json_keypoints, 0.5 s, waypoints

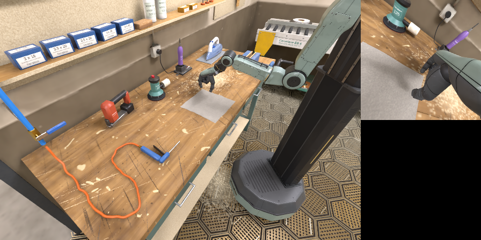R 498 -326 949, 0 0 -100, 61 -79 0, 39, tips 20 16 149, 20 96 150, 8 52 90, -13 48 80. Camera 812 665 1593, -10 -73 -67, -99 16 -3
{"arm": {"points": [498.7, -325.7, 1068.8, 480.4, -302.3, 948.8, 516.4, -349.5, 948.8], "thumb": [19.6, 15.9, 148.7], "index": [19.8, 96.3, 149.5], "middle": [8.1, 52.4, 89.6], "ring": [-13.3, 48.3, 79.6]}}

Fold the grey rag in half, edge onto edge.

{"arm": {"points": [500.6, -322.3, 1056.7, 481.9, -301.9, 936.5, 520.4, -343.5, 936.9], "thumb": [19.6, 18.1, 148.7], "index": [19.8, 94.3, 149.5], "middle": [8.1, 52.5, 89.9], "ring": [-13.3, 48.4, 79.9]}}
